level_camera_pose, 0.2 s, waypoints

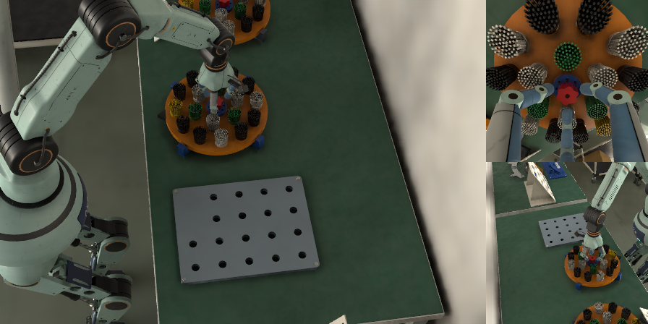R -34 1555 1181, 0 100 1, -92 1 -39, 48, tips 0 -32 146, 28 16 147, -28 16 146. Base. Camera 1649, 2 85 53, 100 -3 0
R492889545500600501408501461048t500500500i500500500m500500500 B500500500

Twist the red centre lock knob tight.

R492890545500600501408501461039t500504500i496497500m504498500
